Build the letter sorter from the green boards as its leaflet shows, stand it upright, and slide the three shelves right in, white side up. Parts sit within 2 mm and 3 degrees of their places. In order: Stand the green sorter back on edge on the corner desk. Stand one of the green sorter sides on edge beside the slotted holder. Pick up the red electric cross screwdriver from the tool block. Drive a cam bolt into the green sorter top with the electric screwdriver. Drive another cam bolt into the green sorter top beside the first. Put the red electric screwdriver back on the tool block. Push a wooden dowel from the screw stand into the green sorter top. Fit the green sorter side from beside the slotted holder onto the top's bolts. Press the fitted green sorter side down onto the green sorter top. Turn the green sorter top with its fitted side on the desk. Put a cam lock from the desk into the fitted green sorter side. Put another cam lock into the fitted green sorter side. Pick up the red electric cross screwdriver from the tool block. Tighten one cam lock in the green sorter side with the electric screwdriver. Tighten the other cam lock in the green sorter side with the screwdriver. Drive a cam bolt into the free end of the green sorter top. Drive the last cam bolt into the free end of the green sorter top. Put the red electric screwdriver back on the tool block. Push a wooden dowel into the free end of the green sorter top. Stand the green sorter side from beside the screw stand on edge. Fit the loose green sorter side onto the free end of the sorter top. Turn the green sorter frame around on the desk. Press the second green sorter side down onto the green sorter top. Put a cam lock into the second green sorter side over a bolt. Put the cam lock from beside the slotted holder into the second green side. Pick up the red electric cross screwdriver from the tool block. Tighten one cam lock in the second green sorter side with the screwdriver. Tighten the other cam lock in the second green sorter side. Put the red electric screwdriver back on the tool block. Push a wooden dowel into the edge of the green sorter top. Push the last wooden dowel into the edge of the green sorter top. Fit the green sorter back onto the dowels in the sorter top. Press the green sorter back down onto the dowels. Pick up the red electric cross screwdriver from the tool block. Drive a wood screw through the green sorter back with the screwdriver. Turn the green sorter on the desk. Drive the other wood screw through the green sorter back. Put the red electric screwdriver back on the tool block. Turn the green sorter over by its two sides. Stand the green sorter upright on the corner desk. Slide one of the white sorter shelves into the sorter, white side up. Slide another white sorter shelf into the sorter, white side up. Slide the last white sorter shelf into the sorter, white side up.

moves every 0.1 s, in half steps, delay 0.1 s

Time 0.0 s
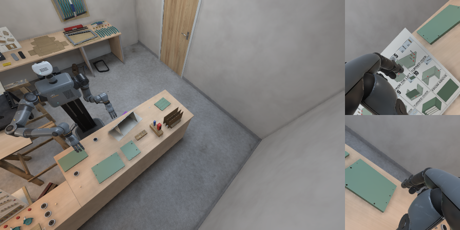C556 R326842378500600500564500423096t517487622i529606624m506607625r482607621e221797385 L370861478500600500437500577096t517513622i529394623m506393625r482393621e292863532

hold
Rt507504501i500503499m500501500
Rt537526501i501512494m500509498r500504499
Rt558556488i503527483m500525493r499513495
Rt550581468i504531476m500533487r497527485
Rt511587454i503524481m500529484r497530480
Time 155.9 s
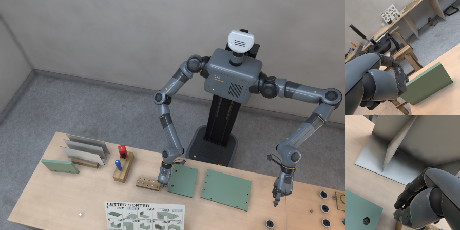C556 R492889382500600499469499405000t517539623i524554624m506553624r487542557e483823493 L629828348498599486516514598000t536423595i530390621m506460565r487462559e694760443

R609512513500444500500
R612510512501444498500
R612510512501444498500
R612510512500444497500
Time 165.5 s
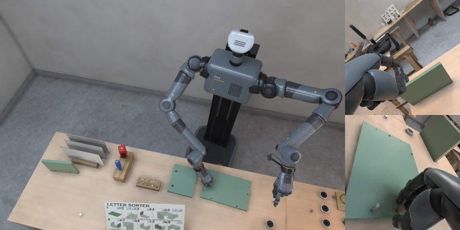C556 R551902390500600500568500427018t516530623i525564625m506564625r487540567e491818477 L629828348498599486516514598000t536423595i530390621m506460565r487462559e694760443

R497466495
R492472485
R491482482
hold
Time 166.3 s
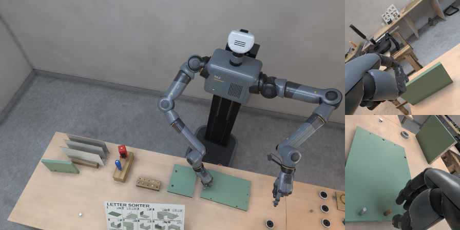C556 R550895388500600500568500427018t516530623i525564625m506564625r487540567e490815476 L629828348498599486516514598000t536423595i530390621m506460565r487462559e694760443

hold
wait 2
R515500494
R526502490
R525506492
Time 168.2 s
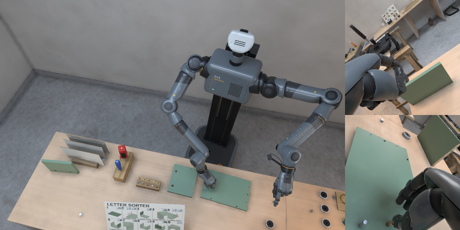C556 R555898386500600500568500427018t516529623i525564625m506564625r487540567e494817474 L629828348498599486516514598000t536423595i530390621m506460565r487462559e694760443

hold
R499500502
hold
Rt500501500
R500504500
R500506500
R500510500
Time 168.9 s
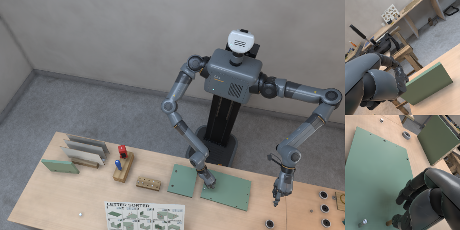C556 R555898386500600500568500427018t517530623i525564625m506564625r487540567e494817474 L629828348498599486516514598000t536423595i530390621m506460565r487462559e694760443

R500514500
R500516500
R499518502
R499520502
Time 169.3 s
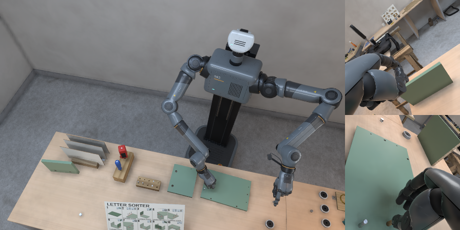C556 R555899386500600500568500427019t517529623i525564625m506564625r487540567e495818474 L629827348498599486516514598000t536423595i530390621m506460565r487462559e694760443

R499522502t500501501
R499522502
hold
Rt501501500
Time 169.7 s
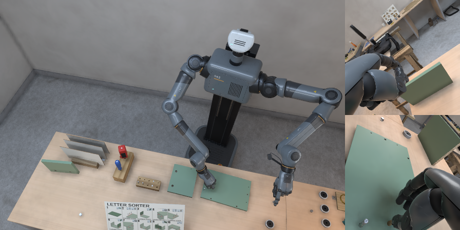C556 R555900386500600500568500427018t516529624i525564625m506564625r487540567e495818473 L629827348498599486516514598000t536423595i530390621m506460565r487462559e694760443

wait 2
Lt500504504m500501502
Rt501502500 Lt497523520i500501501m500503516r500503510
Lt492549530i500503502m500480548r500496538
Lt488572524i500504503m500450556r498464559
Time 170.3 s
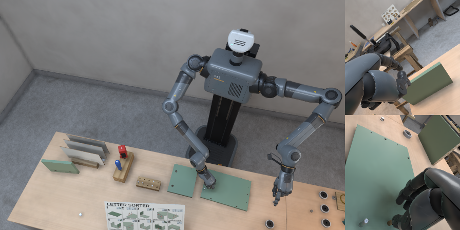C556 R555900386499600500568500427018t517529624i525564625m506564625r487540567e496818473 L629827348498599486516514598001t533444614i529391622m506461586r488466574e694760443

Lt486562510m500439540r495437549
Lt488543498m500458513r495437522
Lt493522495m500479500
Lm500487499r498484498
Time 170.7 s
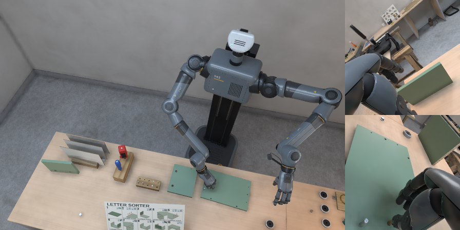C556 R555900386499600500568500427018t517529624i525564625m506564625r487540567e496818473 L629827348498599486516514598090t519505624i529394623m506403626r483403623e694760443

Lm500491499
hold
hold
hold
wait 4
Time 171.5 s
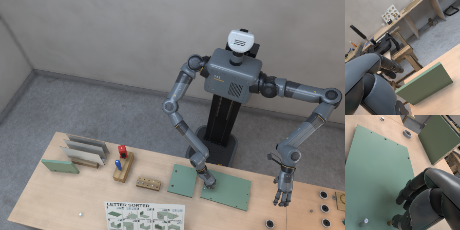C556 R555900386499600500568500427018t517529624i525564625m506564625r487540567e496818473 L629827348498599486516514598096t517512622i529394624m506393624r482393621e694760443

hold
Rt501503499
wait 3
Rt501503500
hold
hold
R500514500 L501498493502498501500t499489502i499508501m500505500r500504500
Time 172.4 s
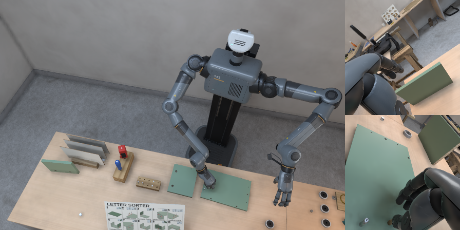C556 R555900386499600500568500427018t517529623i525564625m506564625r487540567e495818473 L629827348498599486516514598096t517512622i529394624m506393624r482393621e694760443

R499508502t501503501 L503494490502494501500t499484502i499514501m500510500r501510500
R500504503 L506488487502490501500t500483501i499514500m500512500r501511500
R502498501 L508482484502488504500t500488500i499512500m500512500r501510499
R500482500t501501500 L510476482502486504500t500489500i499512500m500512500r501511500
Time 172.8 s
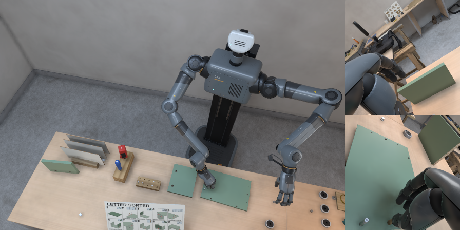C556 R554900386499600500568501427017t517531624i525564625m506564625r487540567e495818474 L630825346497599487510513599073t517496624i528409624m506404624r483404621e694760442

R496460502 L514474480502482504500i499506500m500512500r501511500
R475440511498508499500t500499499 L512472479503478505500t500495500i500505500m500510500r501511500
R451432522498516499500t499498500 L512470476503476505500m500505500r500505500
R425436531498526499500t499498500 L511474478505476504500t500498500i500502500m500499500r500504500
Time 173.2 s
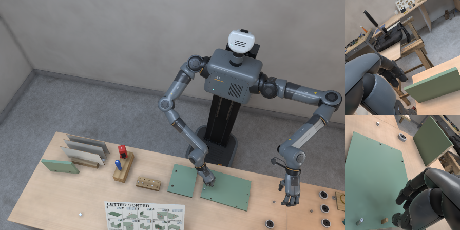C556 R551890388500600499565499424016t518531624i525564625m506564625r487540567e490816476 L633819341495599489495511599053t517487624i527418625m506418624r484417621e694762441

R407444537497532500500 L511480478505474504500t501488499i499507500m500502500
R400450542497534500500 L508486478503474505500t500498500i500502500m500501500
R400450542497534500500e444474580 L505492478505474504500t500503500i500499500m500502500
R400448542497536500500 L504500480505474504500m500501500
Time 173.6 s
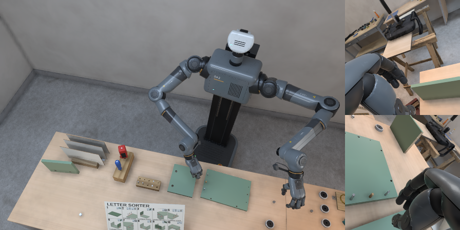C556 R528876397500600496542497410018t517530624i525564625m506564625r487540567e472811496 L635815336493599491473506596046t517483624i526422625m506419625r484420621e691769434

R400448542497536500500 L501506480506474505500
R400450542497534500500 L500506482506474502500
R400450542497534500500 L496506483506474502500
R402448543497536500500 L494506485506474502500
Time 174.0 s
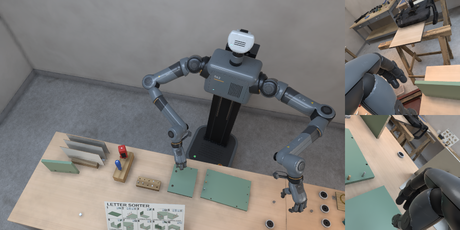C556 R506864406499600494517494402018t517530624i525564625m506564625r487540567e464804514 L635816332491599495454501589050t517487624i527420625m506420625r484420621e686777428

R402448543497536500500 L490504487506474502500
R400450542497534500500e483438564 L487504487506474499500
R401450540497534500500 L483502489505474497500
R401448540497534500500 L479506491505474497500
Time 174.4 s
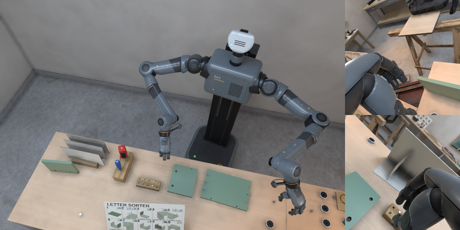C556 R487854414497600491494491401018t517530624i525564625m506564625r487540567e461795525 L633817329491600497439497579050t517487624i527420625m506420625r484420621e681780422

R402450543497534500500 L478512492505474497500
R402450543497536500500 L477518494504474495500
R403448542497536500500 L477520496502476494500
R401448540497534500500 L476524498502480494500
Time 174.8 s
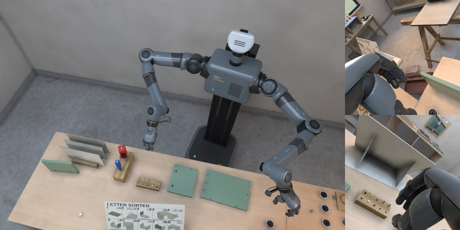C556 R463841424495599489464488407018t517530624i525564625m506564625r487540567e461776540 L627820328495600499423497564050t517487624i527420625m506420625r484420621e669786414

R403448542499534502500 L477526499502482494500
R411452538499532502500 L482522500501486496500
R421458533497528500500 L487518500501490496500
R440470525498522499500 L492514501500492497500
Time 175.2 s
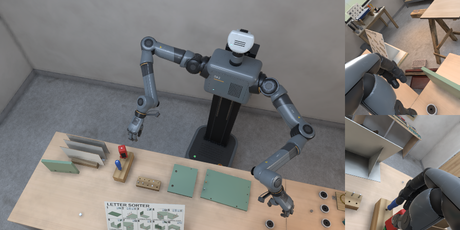C556 R443831432493599489443486419018t517530624i525564625m506564625r487540567e465761545 L623825328499600500416499555050t517487624i527420625m506420625r484420621e662789411

R462478518500514500500 L494510501500494497500
R481488507 L497504500
hold
R500500500
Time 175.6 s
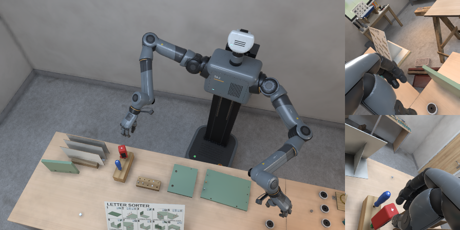C556 R438828434492599489438486423018t517530624i525564625m506564625r487540567e466758546 L623826328500600500415500553050t517487624i527420625m506420625r484420621e660789410

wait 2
B500500496
B500500489
B500500480
L497500500 B500500471
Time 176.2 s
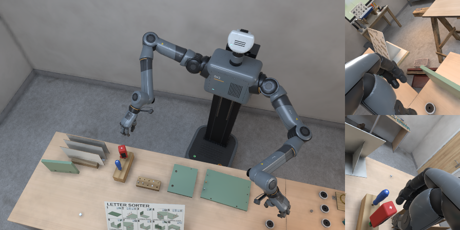C556 R436828437492599489437486424018t517530624i525564625m506564625r487540567e466758547 L619827327500600500416500554050t517487624i527420625m506420625r484420621e659789409

R497502503500502500500 B500500464
L496498502 B500500457
R500500503 B500500451
R500498503 B500500445
